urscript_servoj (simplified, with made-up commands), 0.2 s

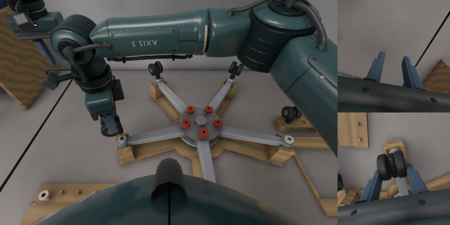R joints 99 -10 -93 81 -80 87 -17, 360 148 203, -1 0 -100, 95 31 -1, 45. L joints 103 48 -92 76 96 -100 36, 536 331 272, 0 0 -100, -15 99 0, 33. Torso joints 403. Base. Head 0 49. Camera 107 1 528, 66 0 -76, 0 -100 0
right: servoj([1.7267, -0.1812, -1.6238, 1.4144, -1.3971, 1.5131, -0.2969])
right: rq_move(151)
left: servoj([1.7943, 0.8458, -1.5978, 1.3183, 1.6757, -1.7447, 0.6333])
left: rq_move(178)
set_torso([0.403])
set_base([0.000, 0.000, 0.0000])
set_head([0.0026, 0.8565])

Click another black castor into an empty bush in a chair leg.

right: servoj([1.7215, -0.1938, -1.6359, 1.4048, -1.4034, 1.5026, -0.3008])
right: rq_move(176)
left: servoj([1.7945, 0.8470, -1.5976, 1.3200, 1.6760, -1.7448, 0.6338])
